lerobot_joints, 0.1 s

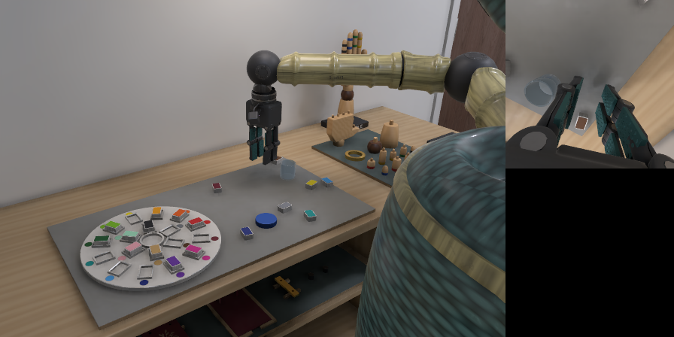R joints 100 37 84 92 98 90 -58, 811 -132 64, 0 0 -100, 93 38 0, 32. Torso joints 472. Camera -166 452 578, 78 -44 -44, -49 -87 0
{"j1.pos": 100.2, "j2.pos": 36.6, "j3.pos": 83.7, "j4.pos": 91.6, "j5.pos": 98.4, "j6.pos": 89.5, "j7.pos": -57.6, "grip.pos": 28, "t1.pos": 472.2}

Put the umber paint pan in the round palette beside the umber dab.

{"j1.pos": 100.2, "j2.pos": 38.5, "j3.pos": 82.8, "j4.pos": 88.8, "j5.pos": 97.9, "j6.pos": 89.5, "j7.pos": -62.4, "grip.pos": 28, "t1.pos": 472.1}
